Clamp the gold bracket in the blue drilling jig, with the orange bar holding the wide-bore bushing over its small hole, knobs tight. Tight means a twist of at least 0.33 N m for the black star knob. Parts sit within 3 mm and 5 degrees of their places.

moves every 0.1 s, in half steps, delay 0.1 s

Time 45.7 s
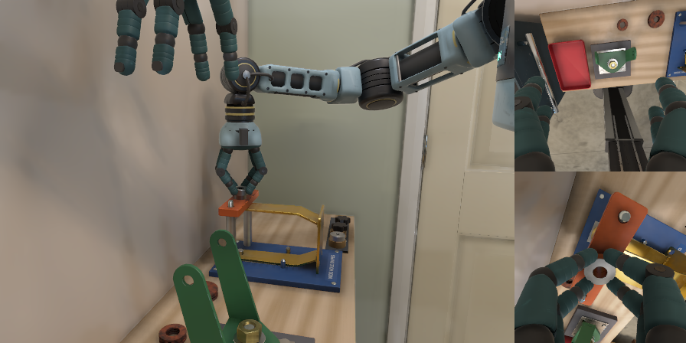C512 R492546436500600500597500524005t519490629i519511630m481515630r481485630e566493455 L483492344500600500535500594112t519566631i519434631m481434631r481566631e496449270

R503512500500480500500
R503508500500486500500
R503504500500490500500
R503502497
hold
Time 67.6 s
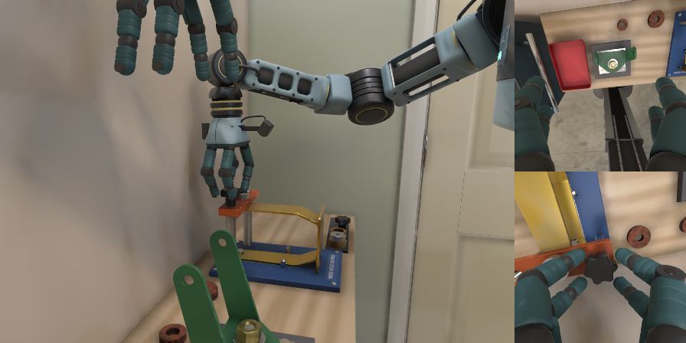C512 R488542422504600499475500403030t518477631i519523631m481523631r481477631e558499446 L483492344500600500535500594112t519566631i519434631m481434631r481566631e496449270

R503498497503370500500
R501498498504368498500
R503498497504368498500
R504500498504370498500
R504500498503370500500
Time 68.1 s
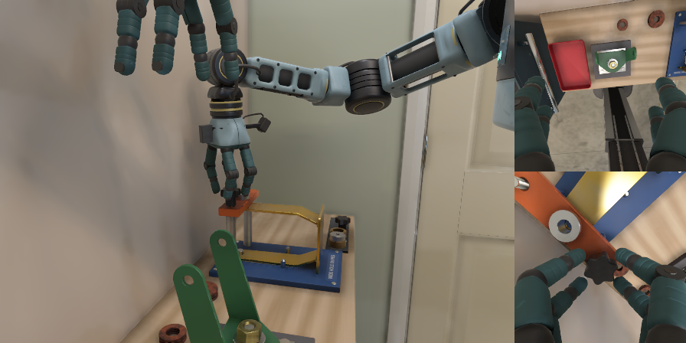C512 R488542422503600506570502428030t518477631i519523631m481523631r481477631e557494448 L483492344500600500535500594112t519566631i519434631m481434631r481566631e496449270

R503500500503370500500
R503498500503370500500
R504498498503370500500
R503498500503370500500
R504500498503370500500
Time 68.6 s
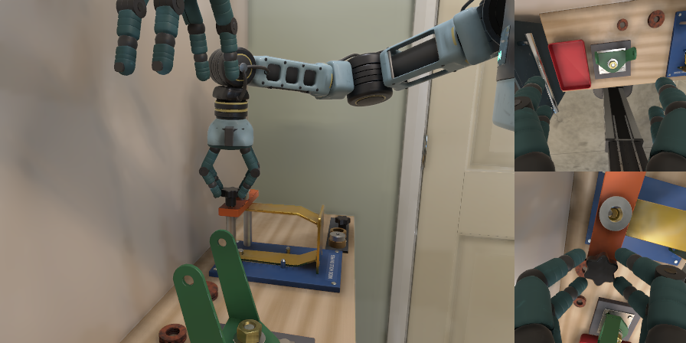C512 R488542421496600507598502521030t518477631i519523631m481523631r481477631e559491451 L483492344500600500535500594112t519566631i519434631m481434631r481566631e496449270

R504498501503370500500
R503498500503370500500
R503498503504370498500
R503498500503370500500
R503498500503370500500
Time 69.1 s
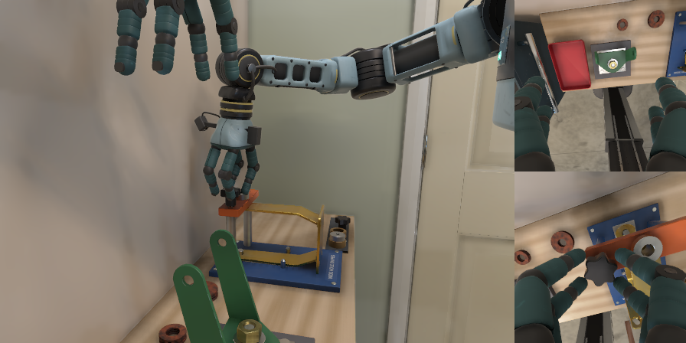C512 R488542422491600503534500594030t518477631i519523631m481523631r481477631e561488454 L483492344500600500535500594112t519566631i519434631m481434631r481566631e496449270

R503500500503370500500
R502500501503368500500
R502498501503368500500
R502498501503370500500
R503498500503370500500
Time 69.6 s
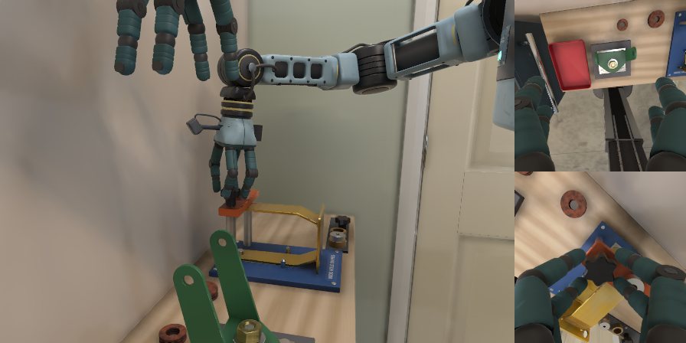C512 R488542422492600496438498578030t518477631i519523631m481523631r481477631e562485456 L483492344500600500535500594112t519566631i519434631m481434631r481566631e496449270

R503500500503370500500
R501498498503390500500t500505500i500495500m500495500r500505500
R500498500503430500500
R501498498502468501500t500505500i500495500m500495500r500505500
Rt500505500i500495500m500495500r500505500
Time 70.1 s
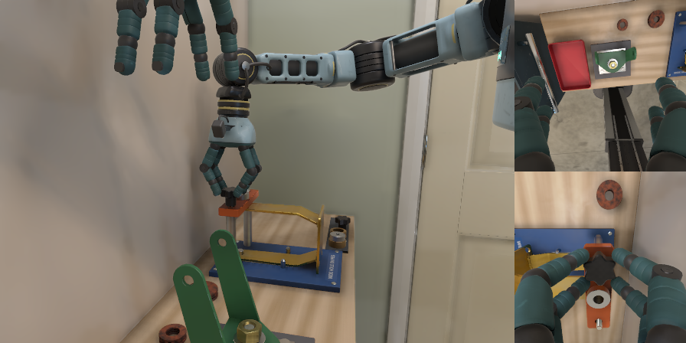C512 R488542422496600494402497519021t518482631i519519631m481519631r481481631e561484455 L483492344500600500535500594112t519566631i519434631m481434631r481566631e496449270

R503498500500498500500t500505500i500495500m500495500r500505500
Rt500505500i500495500m500495500r500499500
Rt500506500i500499500m500494500r500499500
Rt500506500m500494500
R503500500500524500500t500507499m500493499
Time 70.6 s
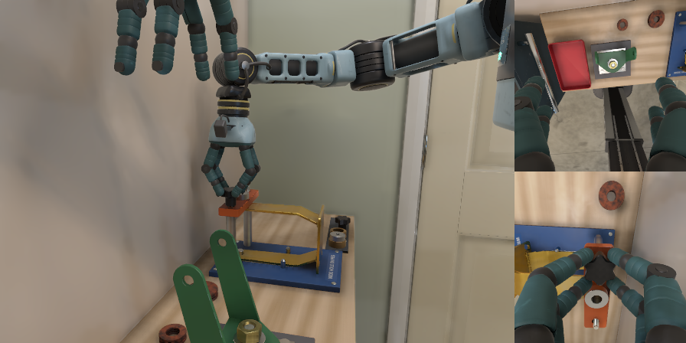C512 R488542422496600494402497518014t519486632i519516632m481515632r481482631e561484455 L483492344500600500535500594112t519566631i519434631m481434631r481566631e496449270

R503500500499568502500t500508499m500492499
R503500500497606500500t500509499m500491499
R503500500496626502500
R503502500496630502500t499506497i500497499m500494497r500502499
R501502498496632502500t499510495i500491497m500488495r500508498
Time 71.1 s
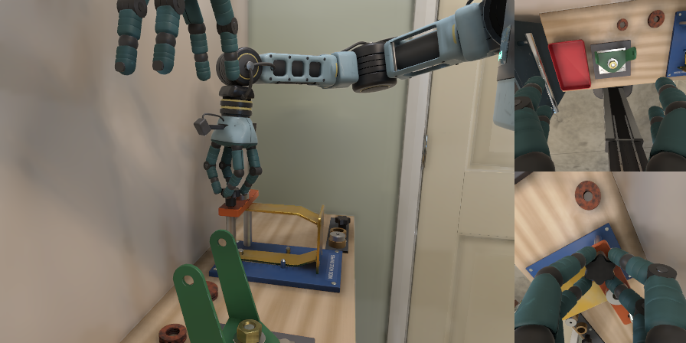C512 R488542422492600496439498579011t520488634i519516632m481514633r481483631e562485456 L483492344500600500535500594112t519566631i519434631m481434631r481566631e496449270

R501502498497632500500t499514493i500485494m500482491r500514495
R503500497497632500500t499516493i500483493m500479490r500516494
R503500497496632502500
R503500497496632502500
R500500497496632502500
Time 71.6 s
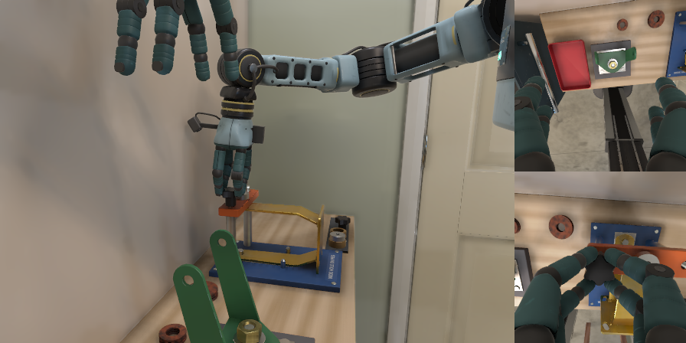C512 R488543422491600503536500593006t520490632i519512631m481512632r481486630e562488454 L483492344500600500535500593112t519566631i519434631m481434631r481566631e496449270

R500500497496632502500
R500500497499632502500
R498500499499630502500
R498500499499630502500
R500500500497632503500
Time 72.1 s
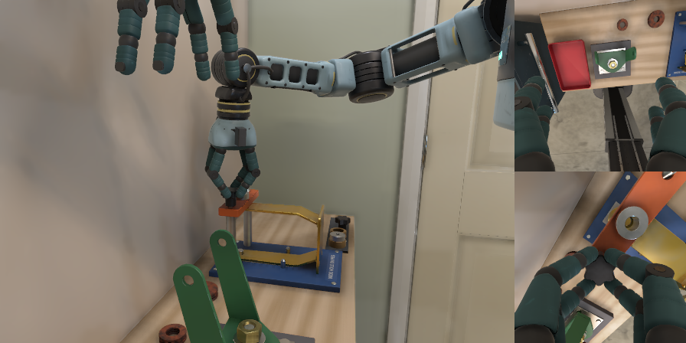C512 R488543422497600508598502518006t520490632i519512631m481512632r481487630e559491451 L483492344500600500535500594112t519566631i519434631m481434631r481566631e496449270

R500500500496632502500
R500500500496632502500
R500500500497632500500
R500500500499632502500
R500500500499632502500
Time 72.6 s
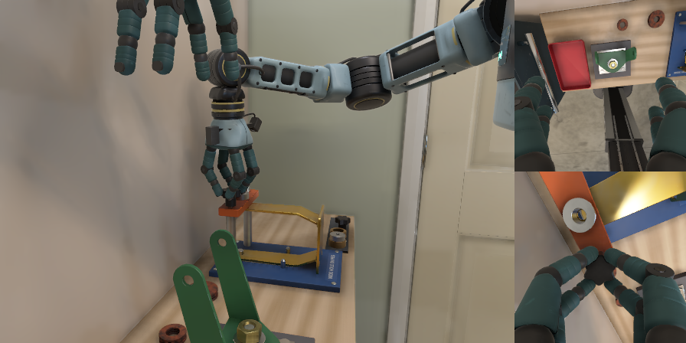C512 R488543421503600505567502425005t520491632i519512630m481512632r481487630e557494448 L483492344500600500535500594112t519566631i519434631m481434631r481566631e496449270

R502500501497632503500
R502500501496632502500e502524489
R502500501496632502500
R502500501496632502500t499511494i500488494m500483492r500511495
R502500501496632502500t499502497i500496498m500494496r500503498
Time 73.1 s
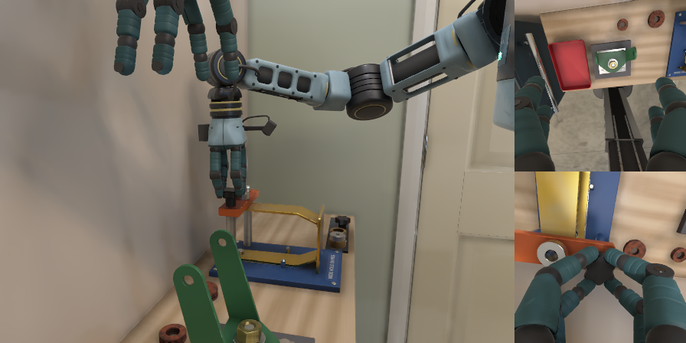C512 R488543422504600498471499404005t521491632i519512630m481512632r481487630e558499446 L483492344500600500535500594112t519566631i519434631m481434631r481566631e496449270

R502500501499606502500t499491499i500507500m500506499r500494500
R502500501500562500500t499487500i500510501m500510499r500491501
R503498500500526500500t499487500i500511501m500511499r500491501
Rt498492500i500509501m500508500r500493501
Rt499498500i500504500m500503500r500497500
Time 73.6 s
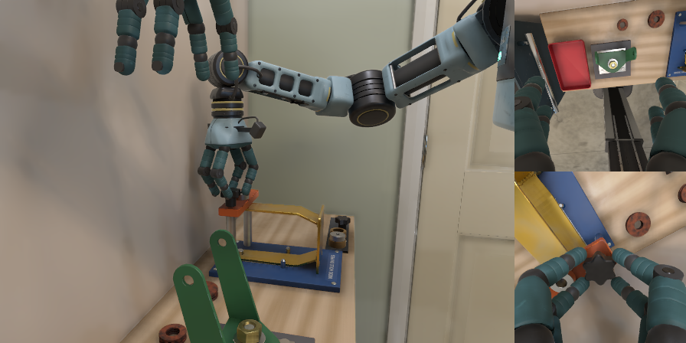C512 R488543422502600496429499429031t519476631i519523631m481523631r481478631e559501446 L483492344500600500535500594112t519566631i519434631m481434631r481566631e496449270

Rt499501500i500501500r500499500
R503500500500474500500i500498500m500499500r500501500
R503500500503432500500t500501500
R501498498503394500500
R501498498503376500500
